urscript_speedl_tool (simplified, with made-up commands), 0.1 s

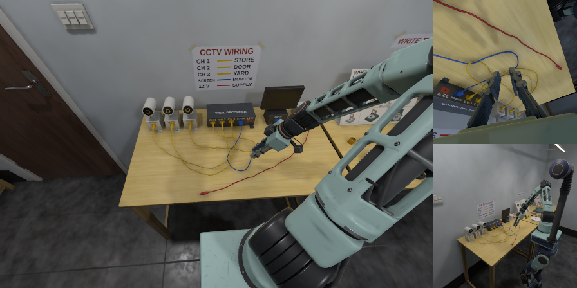R 170 617 444, -38 91 17, -38 1 -92, 24. Base. Camera 739, 0 79 62, 100 0 0

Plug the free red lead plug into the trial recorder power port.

speedl(in_tool([-0.137, 0.201, 0.083, -0.27, -0.04, -0.54]), a=5)
rq_move(211)
set_base([0.000, 0.000, 0.00])
